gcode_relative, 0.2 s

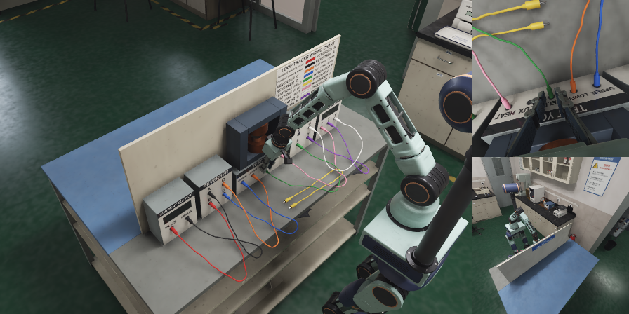R 585 71 909, 29 -1 -96, 4 100 0, 24. Base. Camera -149 966 2096, 51 -50 -70, -70 -72 0

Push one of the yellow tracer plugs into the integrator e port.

G91 G1 X-19.2 Y1.5 Z14.8 A-0.1 B0.1 C6.5 S24.2
